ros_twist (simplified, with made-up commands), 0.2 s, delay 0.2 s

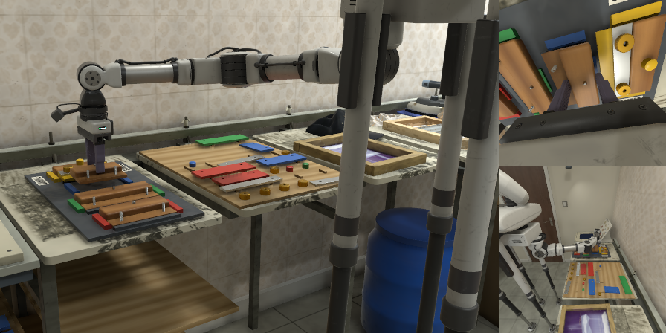R 702 459 63, 0 1 -100, 100 1 0, 47. Base. Camera -613 927 478, 78 -56 -29, -58 -82 3

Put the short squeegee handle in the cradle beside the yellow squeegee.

twist: {linear: {x: 0.000, y: 0.000, z: -0.020}, angular: {x: 0.00, y: 0.00, z: 0.00}}
gripper: {position: 0.037}
cmd_vel: {linear: {x: 0.000, y: 0.000}, angular: {z: 0.00}}
